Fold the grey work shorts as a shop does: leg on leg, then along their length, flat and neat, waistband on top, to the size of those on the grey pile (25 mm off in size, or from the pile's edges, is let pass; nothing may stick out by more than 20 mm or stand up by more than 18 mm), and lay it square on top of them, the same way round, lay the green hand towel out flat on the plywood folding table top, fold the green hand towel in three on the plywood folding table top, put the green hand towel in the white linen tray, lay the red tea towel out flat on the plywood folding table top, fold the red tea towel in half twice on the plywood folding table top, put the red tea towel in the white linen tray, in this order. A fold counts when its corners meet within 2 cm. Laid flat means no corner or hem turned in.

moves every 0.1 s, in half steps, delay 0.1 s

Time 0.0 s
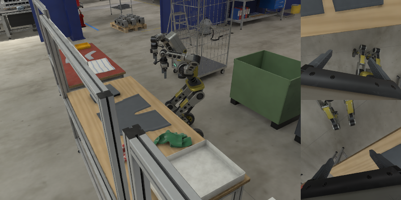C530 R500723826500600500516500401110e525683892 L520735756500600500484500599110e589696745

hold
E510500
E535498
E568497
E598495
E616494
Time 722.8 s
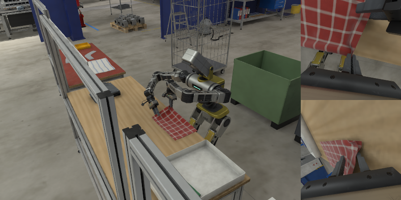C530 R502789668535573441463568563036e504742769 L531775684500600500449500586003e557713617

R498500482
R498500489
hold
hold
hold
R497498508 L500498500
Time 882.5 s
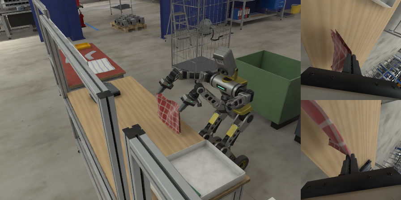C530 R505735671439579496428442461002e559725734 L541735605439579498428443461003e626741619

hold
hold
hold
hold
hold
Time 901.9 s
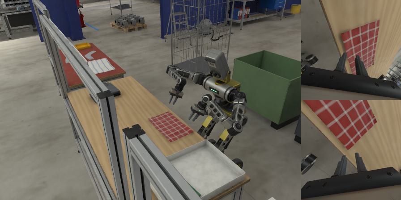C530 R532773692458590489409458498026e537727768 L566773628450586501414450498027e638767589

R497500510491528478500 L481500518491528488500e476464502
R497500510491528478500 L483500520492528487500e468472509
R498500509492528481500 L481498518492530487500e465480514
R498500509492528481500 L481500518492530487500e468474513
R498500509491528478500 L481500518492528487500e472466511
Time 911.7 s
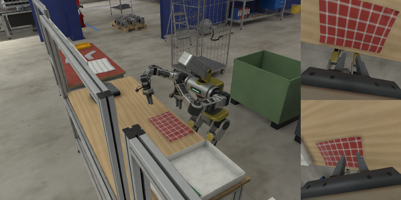C530 R488757668518594470451535580032e495718753 L545757650500600500453500588030e565716582

hold
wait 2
B500500498
B500500488
B500500473
R499500502 B500500465
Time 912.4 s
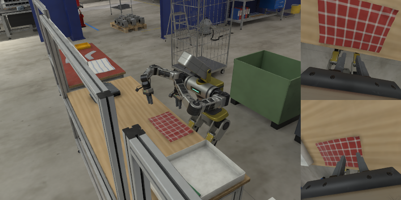C530 R488757670517594470453535581032e496718755 L544757651500600500455500589030e564716583

B500500470
L500500500 B500500485
R501500498
hold
hold
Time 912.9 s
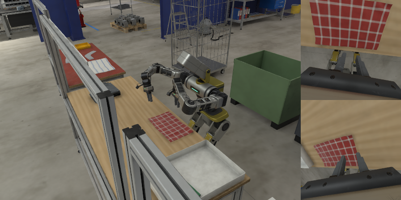C530 R488757679515594469459535584032e502718763 L542757655500600500461500592030e556716586

hold
R497508501494498498500 L491510518500498500500e493486517
R493516502489498496503 L481518538500496500500e486478531
R490522503488498493500 L476522544500494500500e481486538
R494522500488496493500 L478524541500494500500
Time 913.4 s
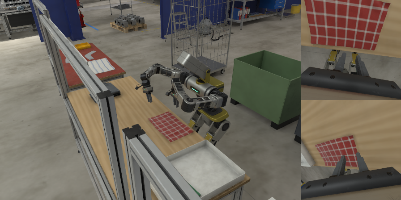C530 R487759679518592464459540582035e503720765 L539760661501600500459501591030e554714590

R494522500488496493500 L478524541502494501500
R493524502488496493500 L480526541502496501500
R495526502485496494500 L480528541499496502500
R495526502485496494500 L480528540499494502500
R496528505488498493500 L481530538502494501500
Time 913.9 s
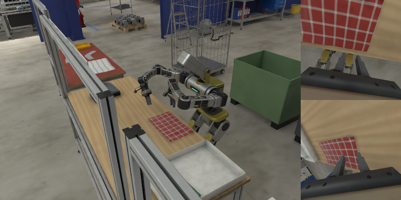C530 R485766679525585453459553574035e505724768 L533767672500600499455501589030e549715601

R496530505490498494500 L482532536502494501500
R499532504490500494500 L482532536
R499534504491500495500 L483536534500498500500
R497538503491500495500 L483538532500498500500
R497540503491500496500 L486540531
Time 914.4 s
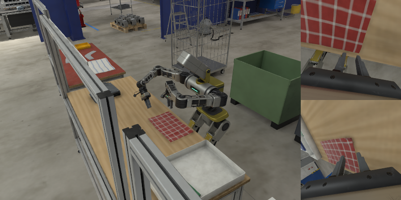C530 R484775680531578446462562568035e507728770 L528776682500600500451500587030e546720611

R498542506491500496500 L487540529
R498540506491500495500 L488538525
R499524502 L494524515
L499508504
hold
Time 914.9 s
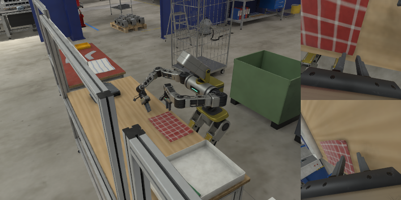C530 R484784681534573441464568564035e507731771 L525785688500600500451500587030e544725619

L500500500
L499502502
L499510502
L500520500
L500526500
L499524502
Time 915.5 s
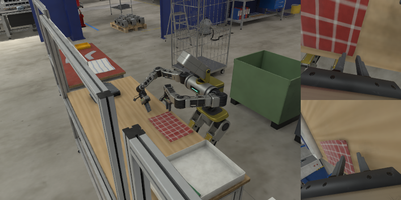C530 R484784681533573441464568564035e507731771 L525788688500600500451500587030e544726619

L499514502
hold
hold
L500500500
L500504500
L500508500
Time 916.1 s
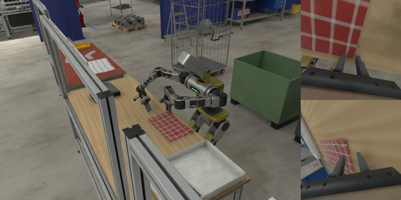C530 R484784681533573441464568564035e507731771 L525791689500600500451500587030e544728619

L501508498
L501508498
L500508500499500502500
L500508500
L500508500
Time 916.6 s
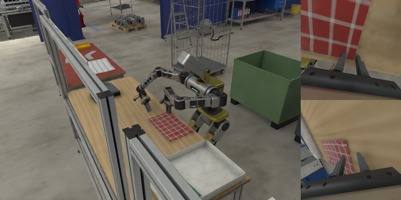C530 R484784681533573441464568564035e507731771 L525793688500600500451500587030e544729619

L500508500
L500500500
hold
hold
hold
hold
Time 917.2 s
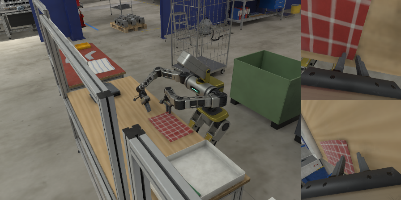C530 R484784681533573441464568564035e507731771 L525793688499600500451500587030e544729619

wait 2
L500502500
L500504500
L500506500
L500508500500500500496
hold
L500506500
hold
L500506500502500501495
hold
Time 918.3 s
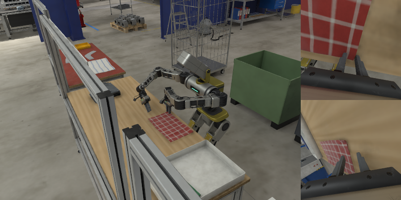C530 R484784681533573441464568564035e507731771 L526794688499600499451500587026e544729619

L500506500501500498493
hold
L500506500500500500495
hold
L501506498500500500495
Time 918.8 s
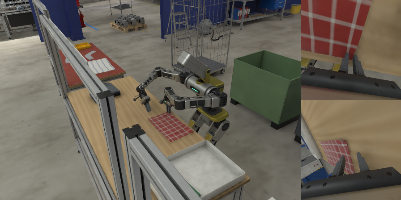C530 R484784681533573441464568564035e507731771 L525793688500600500451500587013e544729619

hold
L501508496500500500495
L501508496500500500495
L501508496
hold
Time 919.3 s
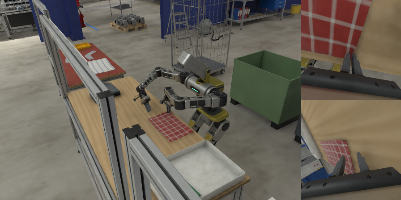C530 R484784681533573441464568564035e507731771 L526793688499600501451499587006e544729619

L501508496
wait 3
R505502493501500496500 L501494496
R511504489502502494500 L500482494499500497500
R511506487503502493500 L500476496499500497500
R511504487503502493500 L500472496
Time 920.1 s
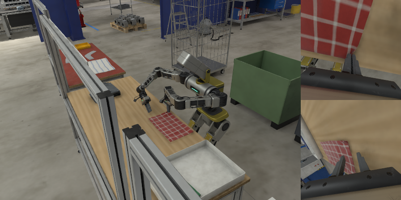C530 R485785679535573441467568565035e507731770 L526790687500600500451500587002e544727618

R513504488505502493500 L500472496
R513506488505502493500 L500472494498500499500
R511506489503502493500 L500472494
R510506491503502493500 L498474493
R512504492503502493500 L498472493
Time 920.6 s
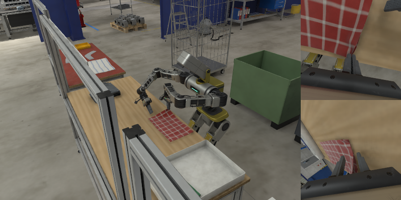C530 R488786676539572443473568568035e505732767 L526783686501600499451501587002e544723617

R512504492503502493500 L498472493
R511504494504504489500 L498474495
R508506495508504486500 L496472494
R508506495508504486500 L496472494
R511504494506504485500 L497474492
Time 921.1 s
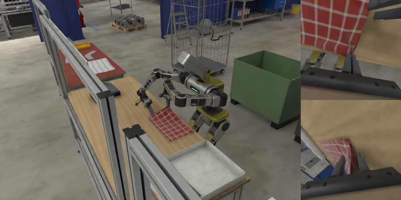C530 R491787674545571445482567572035e503733765 L525775684501600499451501587002e545720615

R510504495506504485500 L497474492
R510504497508504486500 L496474494
L497484497
hold
hold
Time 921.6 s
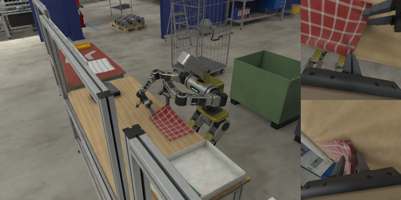C530 R494788673551568447491565576035e501734763 L524769683501600499451501587002e545716614

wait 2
R502500501 L497492497
L495484496
R502500501 L496482494502500501500
R504500501501500498503 L496482494
R504500500 L496480494
R504500500 L495482496
